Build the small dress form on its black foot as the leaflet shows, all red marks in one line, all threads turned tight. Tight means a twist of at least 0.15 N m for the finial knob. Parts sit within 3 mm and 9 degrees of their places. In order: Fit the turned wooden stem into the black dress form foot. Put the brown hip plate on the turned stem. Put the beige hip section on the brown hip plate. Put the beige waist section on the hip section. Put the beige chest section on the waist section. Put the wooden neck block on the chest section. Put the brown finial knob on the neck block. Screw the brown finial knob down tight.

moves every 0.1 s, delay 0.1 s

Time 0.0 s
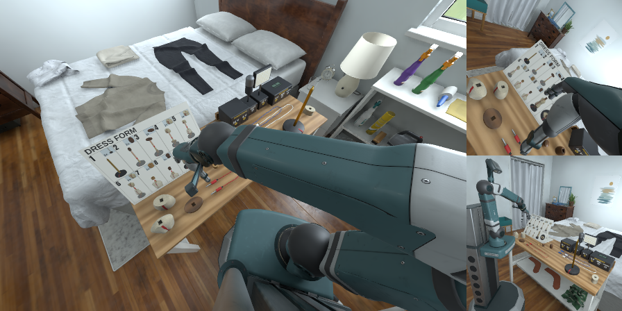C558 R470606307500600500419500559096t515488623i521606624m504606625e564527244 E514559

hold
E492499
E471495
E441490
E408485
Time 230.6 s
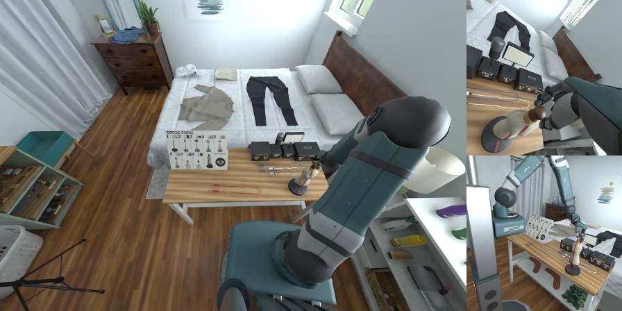C554 R614677364500600500556499583001t501535624i530559625m507543569e578546303 E507555

Ri493487496m500500501
Rt513509498i494487495
Rt514510498
Rt515511497i494487494
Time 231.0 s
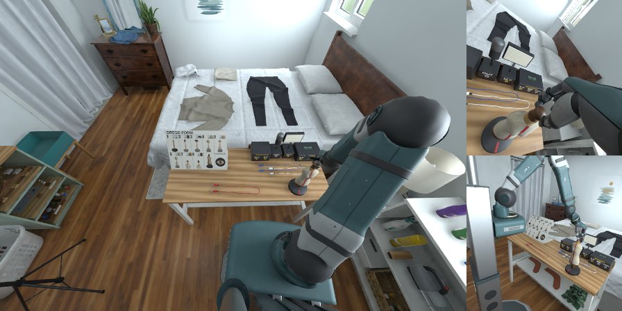C554 R614676364500600501556499583002t502534624i527560626m507543570e578546304 E507555

Rt515512497i494487494
Rt516512496i494487494
Rm500500501
Ri496486495
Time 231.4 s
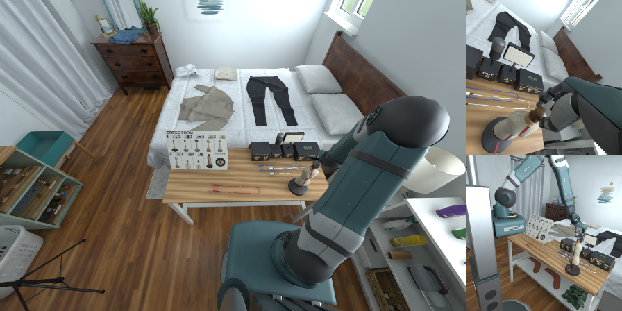C554 R614677364500600500556499583005t502533623i523561626m507543570e578546304 E507555

Rt512514497
Rt511506499i498494498
Rt508496501i499504500
Rt508493501i500507500
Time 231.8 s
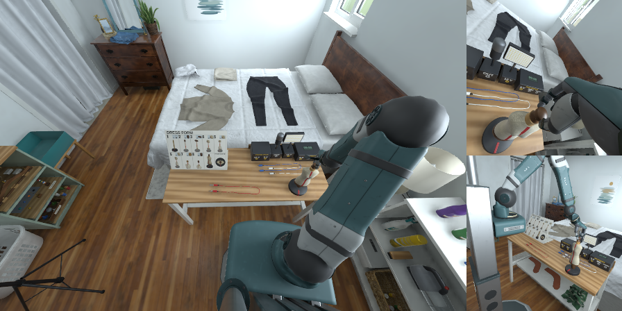C554 R614677364500600501556499583007t502531623i521562626m507543571e578546304 E507555

Rt506494501i498506500
Rt504496500i497503500
Rt505498500i496501500
Rt505499500i496501500
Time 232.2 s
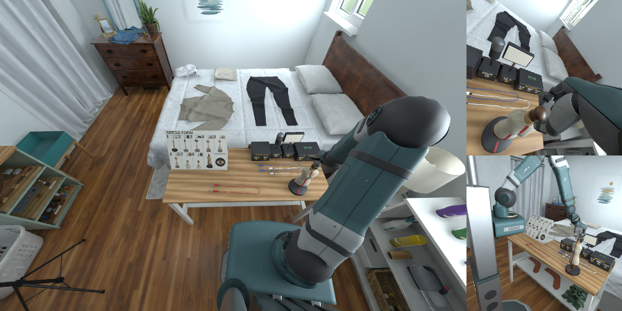C554 R614677364500600500556499583017t511524624i518569626m507543571e578546304 E507555

Rt499500500i501500500
Rt501500501i499501500m500500503
Rm500500504
R500499500t502497501i498504500
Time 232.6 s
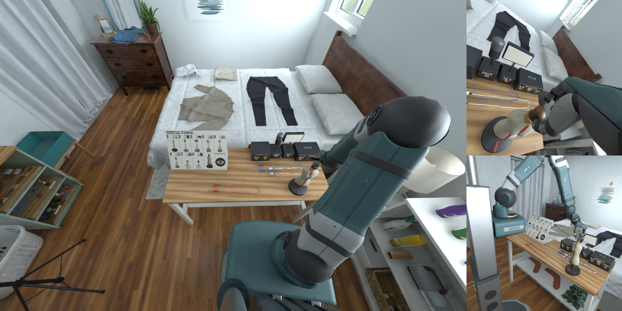C554 R614677364500600500556499583018t513523624i517569626m507543572e578546304 E507555

R500492500t501485500i499516500
R500482500t501473500i500527500
R498472501t501468498i500529499
R495466502501502502500i500520498
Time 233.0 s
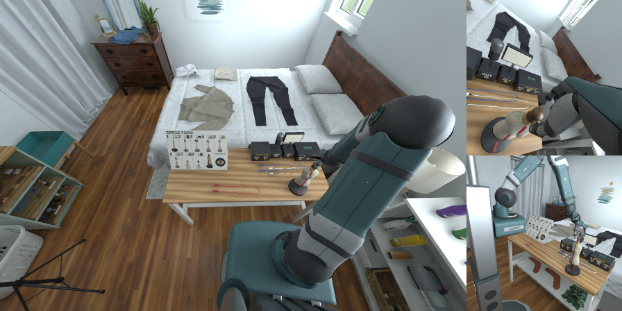C554 R614672364500600501556499583047t515505625i515590626m507543575e575542299 E507555

R481470511507506506500i500510498
R464478522514511511500i500504499
R452488529517514515500
R448496531518515518500
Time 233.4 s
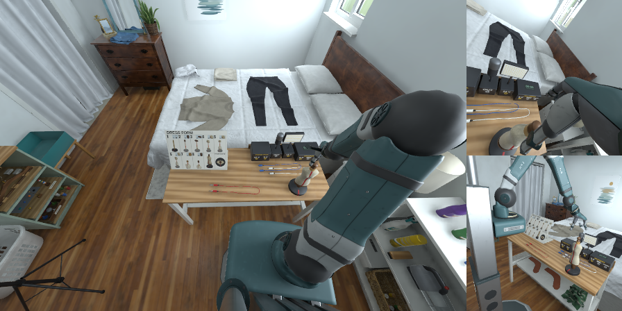C554 R606661369493599511564496577071t515488623i515605624m507543575e569538295 E507555

R450504529518513519500
R454509527516511518500
R463510521512508515500
R475507514508506511500
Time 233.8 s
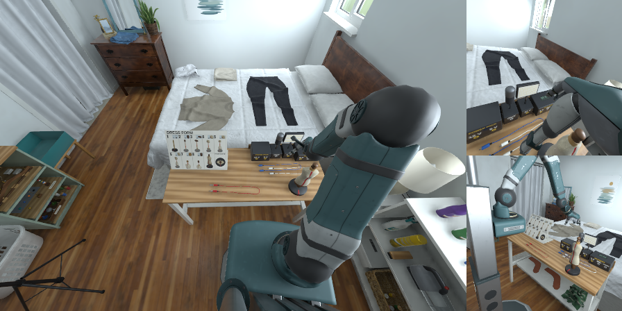C554 R586661382473588538578497562072t516488623i515605624m507543575e564540302 E507555

R487504507505503506500
hold
hold
R499500500
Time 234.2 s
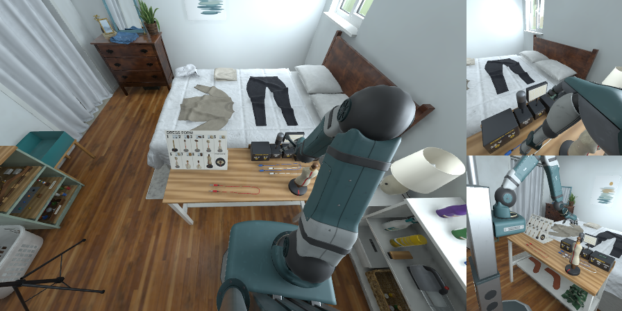C554 R579663387467582547582500557072t516488623i515605624m507543575e562543306 E507555

hold
hold
hold
hold
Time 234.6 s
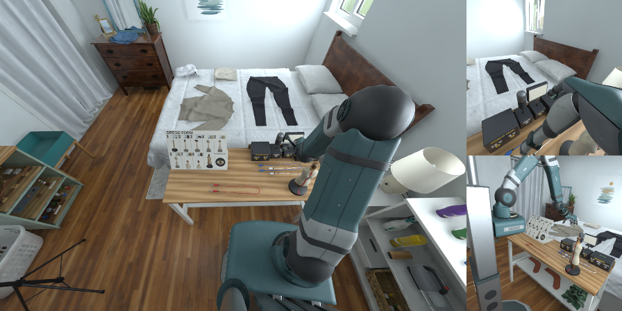C554 R578663387467582547582500558072t516488623i515605624m507543575e562543306 E507555

hold
hold
hold
hold
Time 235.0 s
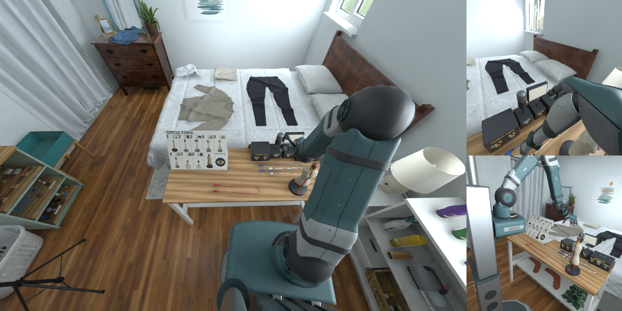C554 R578663387467582547582500558072t516488623i515605624m507543575e562543306 E507555

hold
hold
hold
hold
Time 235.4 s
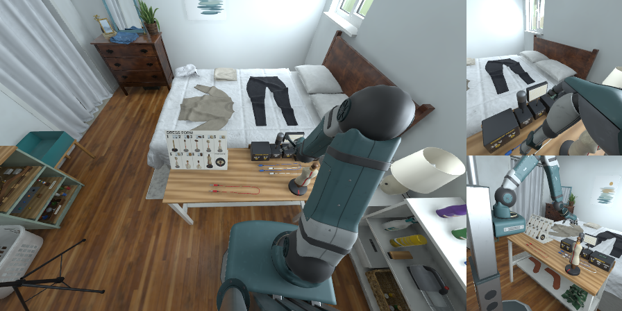C554 R578663387467582547582500558072t516488623i515605624m507543575e562543306 E507555

done
